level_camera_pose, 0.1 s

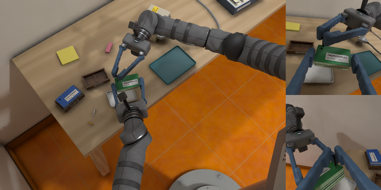R -61 846 500, -48 12 -87, -87 4 48, 7. L -24 884 477, -12 38 92, 97 -13 19, 89. Camera 1773, 3 90 44, 100 -3 0
R485712375452512413413504548007 L494721369488538592597487519089

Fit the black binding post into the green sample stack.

R485712375452512413413504548000 L494721369488538592597487519080
